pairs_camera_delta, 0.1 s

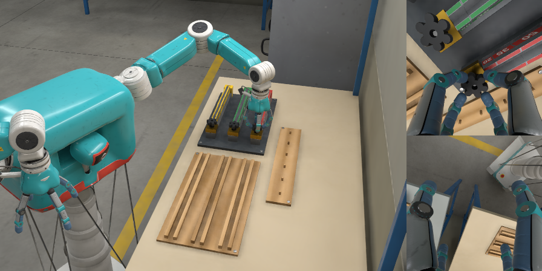R -351 168 1045, 0 83 56, 64 -43 64, 126, tips 0 -73 123, 72 0 123, 0 72 123, -72 0 123. L 197 -38 1696, -1 82 58, 4 -58 82, 39, tips 0 27 123, 22 0 124, 0 -26 123, -24 0 124. Base. Camera 1871, 0 -83 -56

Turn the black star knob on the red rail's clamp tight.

R: position x=+0 y=+0 z=+0 | L: position x=+0 y=+0 z=+1 rotation rx=-0.3 ry=+22.1 rz=+15.5 grip=-2 thumb thumb_x=+0 thumb_y=-2 thumb_z=-1 index index_x=-3 index_y=+0 index_z=-1 middle middle_x=+0 middle_y=+1 middle_z=+0 ring ring_x=+2 ring_y=+0 ring_z=-1 | base forward=+0 left=+0 turn_left=+0.0
